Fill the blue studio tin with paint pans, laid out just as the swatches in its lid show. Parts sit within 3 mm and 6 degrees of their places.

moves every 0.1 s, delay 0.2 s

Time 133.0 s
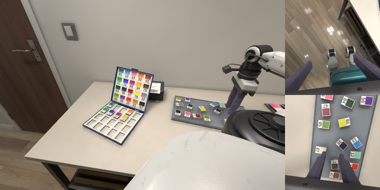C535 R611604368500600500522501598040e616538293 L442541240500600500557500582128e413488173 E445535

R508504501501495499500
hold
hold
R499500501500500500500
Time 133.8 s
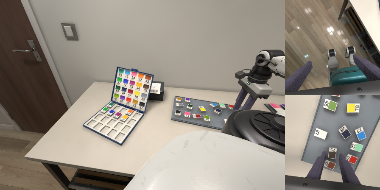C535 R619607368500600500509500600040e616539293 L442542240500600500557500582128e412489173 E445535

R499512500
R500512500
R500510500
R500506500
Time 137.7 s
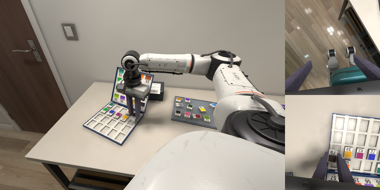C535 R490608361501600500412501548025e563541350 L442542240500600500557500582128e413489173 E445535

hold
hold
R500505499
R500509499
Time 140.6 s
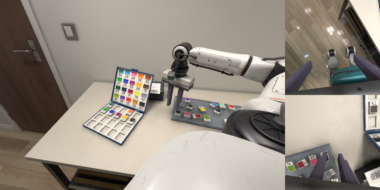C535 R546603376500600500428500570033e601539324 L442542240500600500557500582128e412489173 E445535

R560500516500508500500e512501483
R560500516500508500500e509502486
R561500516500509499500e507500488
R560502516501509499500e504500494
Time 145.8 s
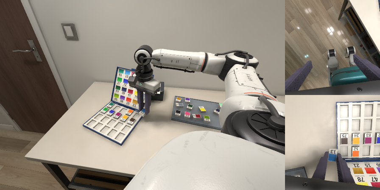C535 R497604369501600499419502559025e569540348 L442542240500600500557500582128e413488173 E445535

R448502531501493501500e445498512
R454506531501494501500
R462508528501494501500
R475510521502495501500
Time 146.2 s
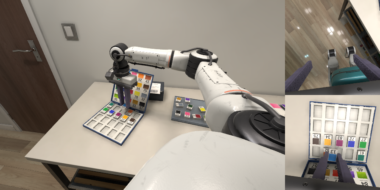C535 R475605381501600499414501551025e544540354 L442542240500600500557500582128e413489173 E445535

R486509514
R495505507501499500500
hold
hold
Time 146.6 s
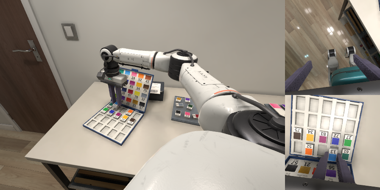C535 R467609387500600500412500547025e534541353 L442542240500600500557500582128e412489173 E445535

hold
R500505501
R500509501
R500511500
R500510500
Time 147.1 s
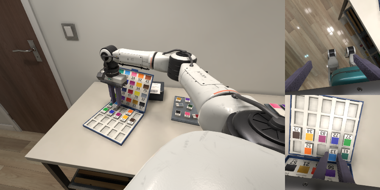C535 R467610387500600500412500547025e534542353 L442542240500600500557500582128e412489173 E445535

R500509500
R500507500500500500510
R500504500500500500505
hold
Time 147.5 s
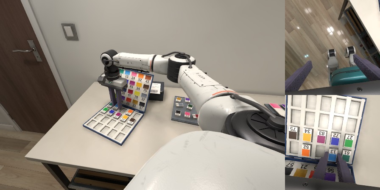C535 R467614387500600500412500547025e534543353 L442542240500600500557500582128e412489173 E445535

hold
hold
hold
hold
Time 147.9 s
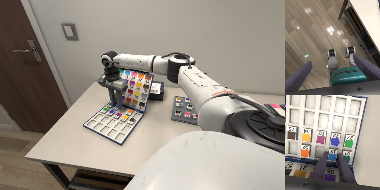C535 R467615387500600500412500547030e534544353 L442542240500600500557500582128e412489173 E445535

hold
R501493500
R502486499500501500500
R510479493500505500500
R520476486500510500510
R535480479500519500500
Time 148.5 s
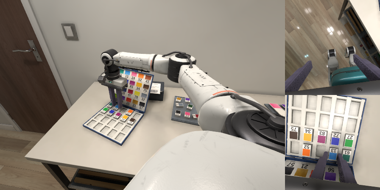C535 R468611387500600500412500548030e536542354 L442542240500600500557500582128e412489173 E445535

R546487474500526500500
R553494473499530500500
R557498475499532500500
R559500478499532499500
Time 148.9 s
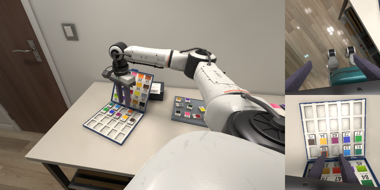C535 R484603377500600501431499573040e558540352 L442542240500600500557500582128e412489173 E445535

R559500481499532499500
R560501484499532500500
R562501487499532500500
R562500491499532500500e547500462
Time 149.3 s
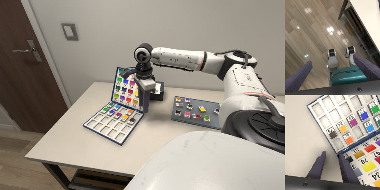C535 R509603368500600501473499596040e583539341 L442542240500600500557500582128e412489173 E445535

R561500493499532499500e541501461
R561501495499532499500e537501458
R562500498499532500500e532500457
R562500499499531500500e526500458
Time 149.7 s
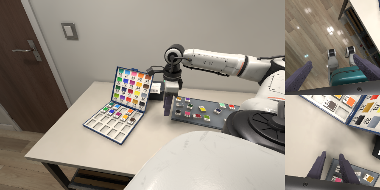C535 R536602364500600501521500598040e602539322 L442542240500600500557500582128e412488173 E445535

R561500500500531499500e521501461
R562500502500532499500
R562500503500532499500
R562500503500531499500
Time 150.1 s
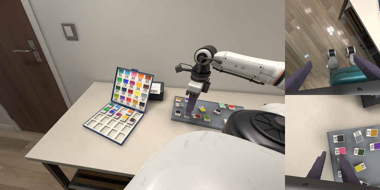C535 R563603364500600500564500577040e612539304 L442542240500600500557500582128e412489173 E445535

R561500504500531499500e507501477
R561500504500532499500e505501481
R561500504500532499500e503499487
R562500503500531499500e502499491
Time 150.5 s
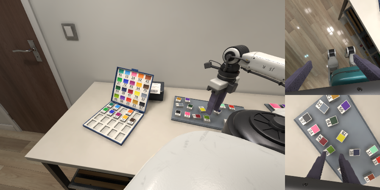C535 R590602365500600500593500538040e616539294 L442542240500600500557500582128e412489173 E445535

R561502502500531499500e501501496
R555506501500530499500e501503498
R548509501501527499500
R533509501501519499500
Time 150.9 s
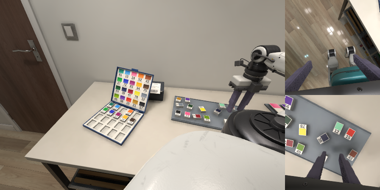C535 R617603366499600499600500490040e616539292 L442542240500600500557500582128e412488173 E445535

R519508500500511499500
R508505501500505499500
hold
hold
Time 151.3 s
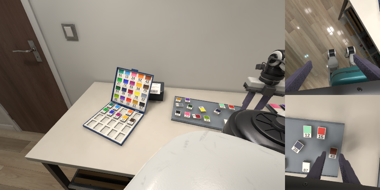C535 R630607366500600500594500465040e616540292 L442542240500600500557500582128e412489173 E445535

hold
R499505500
R498511500
R498513500500501500500
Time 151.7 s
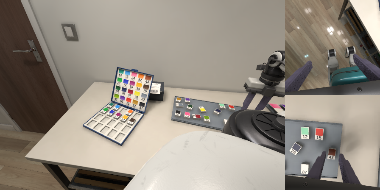C535 R630607366500600500594500465040e616540292 L442542240500600500557500582128e412489173 E445535

R499512500
R500509499
R500505500
R500503500
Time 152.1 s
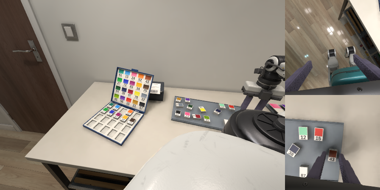C535 R629613366500600500593500464040e616542292 L442542240500600500557500582128e412489173 E445535

hold
R500500500
R500499500500500500482
hold
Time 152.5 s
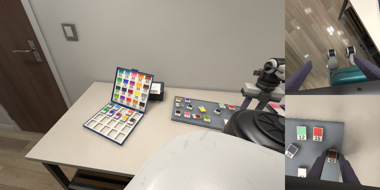C535 R629614366500600500593500464040e616542292 L442542240500600500557500582128e412489173 E445535

hold
hold
R500500500500500500495
hold
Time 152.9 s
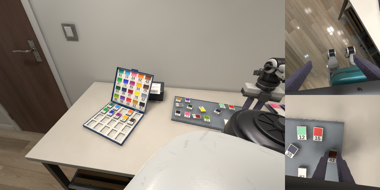C535 R629614366500600500593500464025e616542292 L442542240500600500557500582128e412489173 E445535

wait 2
R500494500
R499487500
R493483499
R484482497e502495495
R468484495e502498492
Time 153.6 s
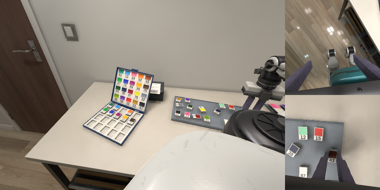C535 R629610366500600500593500464025e616540292 L442542240500600500557500582128e412489173 E445535

R454488493e501498492
R444494493500501501500e501499495
R440498493499502501500e500501500
R439500494499502501500e498501509
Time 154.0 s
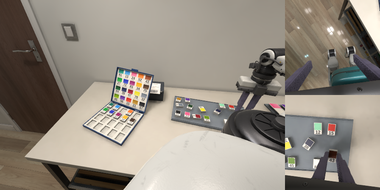C535 R613604364501600501593499464025e617539288 L442542240500600500557500582128e412489173 E445535

R438500496499502501500e497499515
R438500497500502501500e496501520
R438500498e494502524
R439501500500501501500e490500532
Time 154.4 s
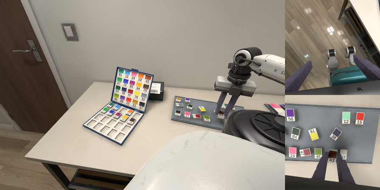C535 R586603362501600500592499461025e616539294 L442542240500600500557500582128e412488173 E445535

R439501501500502501500e487500537
R439500503500502501500e482500541
R439500504500502501500e478500544
R439500505e472501546
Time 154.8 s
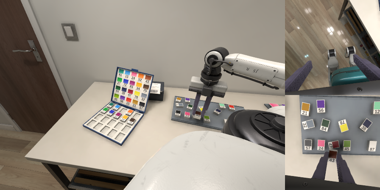C535 R560604362501600500591499459025e610539310 L442542240500600500557500582128e412489173 E445535

R439500506500502501500
R439500508
R440500509500502500500
R440501511
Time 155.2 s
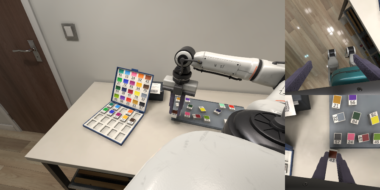C535 R533604364500600500590500456025e596539330 L442542240500600500557500582128e412489173 E445535

R441502512501501501500
R446505511501502501500
R454509511
R468510508
